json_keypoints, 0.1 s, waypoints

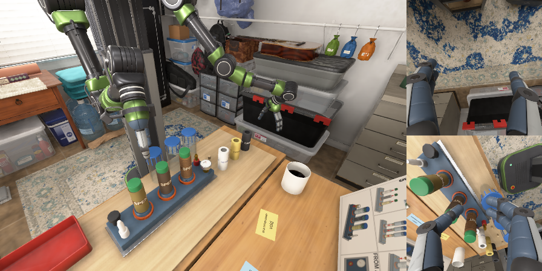R 573 -163 1036, 0 0 -100, -97 23 0, 40, tips 0 -28 145, 12 29 146, -12 29 146. L 442 593 790, 0 0 -100, -100 0 0, 126, tips 0 75 145, 12 -74 147, -12 -74 147. Base. Camera 1014 -248 1383, -68 44 -59, 55 84 -1
{"right": {"points": [572.5, -162.4, 1156.4, 601.9, -169.6, 1036.5, 543.5, -155.5, 1036.4], "thumb": [0.0, -28.1, 144.7], "index": [11.5, 29.1, 146.0], "middle": [-11.5, 29.1, 145.9]}, "left": {"points": [441.8, 593.6, 910.2, 368.5, 593.3, 790.3, 514.6, 593.3, 790.0], "thumb": [0.0, 75.2, 145.4], "index": [11.5, -74.1, 146.5], "middle": [-11.5, -74.1, 146.5]}, "base": [0.0, 0.0, 0.000]}

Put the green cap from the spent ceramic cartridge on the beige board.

{"right": {"points": [622.8, -195.7, 1166.4, 654.2, -201.5, 1046.4, 591.4, -189.5, 1046.4], "thumb": [0.0, -31.0, 145.4], "index": [11.5, 30.4, 146.7], "middle": [-11.5, 30.3, 146.6]}, "left": {"points": [442.2, 592.7, 909.7, 369.0, 592.6, 789.7, 515.1, 592.6, 789.6]}}
